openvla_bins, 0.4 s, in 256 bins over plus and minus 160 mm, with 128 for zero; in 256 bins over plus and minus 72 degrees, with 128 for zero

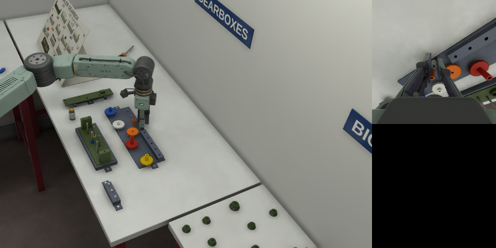R -168 -9 1634, -9 75 66, -10 65 -75, 12. Base. Camera 1921, 9 -75 -66

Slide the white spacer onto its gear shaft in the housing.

129 101 102 128 129 129 19 128 128 128
